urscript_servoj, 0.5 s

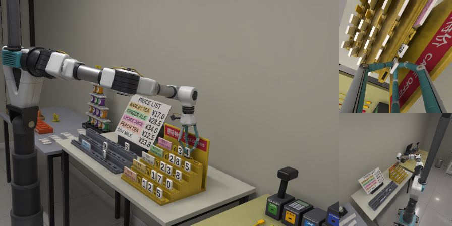R joints 63 81 -76 85 85 -72 19, 483 -669 185, 9 -2 -100, 96 -25 9, 3, tips 0 -14 199, 4 3 199, -4 2 199. Torso joints 524. Base. Camera -898 -1525 774, 79 56 -24, 59 -80 6
servoj([1.0999, 1.4159, -1.3269, 1.4821, 1.4800, -1.2578, 0.3309])
rq_move(251)
set_thumb([0.000, -0.014, 0.199])
set_index([0.004, 0.003, 0.199])
set_middle([-0.004, 0.002, 0.199])
set_torso([0.524])
set_base([0.000, 0.000, 0.0000])

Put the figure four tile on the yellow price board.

servoj([1.0848, 1.4100, -1.3322, 1.4744, 1.4787, -1.2368, 0.3295])
set_thumb([0.000, -0.004, 0.195])
set_index([-0.009, -0.006, 0.193])
set_middle([0.008, -0.005, 0.193])
set_base([0.000, 0.000, -0.0001])
